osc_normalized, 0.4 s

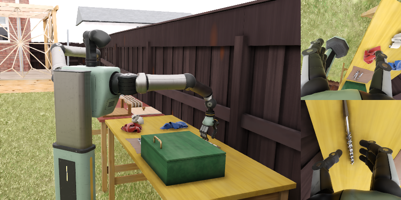R 578 -570 49, 0 0 -100, -80 61 -1, 44, tips 0 -32 145, 23 30 146, 0 30 147, -23 30 146. L 536 342 293, -1 0 -100, 87 -50 -1, 126, tips 0 76 145, 23 -74 147, 0 -74 147, -23 -74 147. Base. Camera -1249 -1018 634, 88 43 -18, 44 -90 1

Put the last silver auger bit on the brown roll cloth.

[0.010, 0.000, -0.128, 0.001, 0.003, 0.014, 0.30, 0.000, 0.000, 0.000, 0.000, 0.000, 0.000, 0.000, 0.000, 0.000, 0.000, 0.000, 0.000, 0.000, 0.000, 0.000, 0.000, 0.000, 0.000, -1.00, 0.000, 0.000, 0.000, 0.000, 0.000, 0.000, 0.000, 0.000, 0.000, 0.000, 0.000, 0.000, 0.000, 0.000, 0.000]
